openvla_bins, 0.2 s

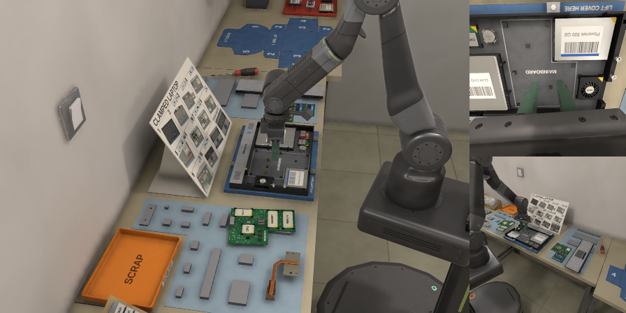R 121 -11 1456, 3 79 61, -11 61 -79, 29. Base. Camera 1744, -2 -80 -60

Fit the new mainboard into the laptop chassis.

120 150 99 128 127 127 68 128 128 128
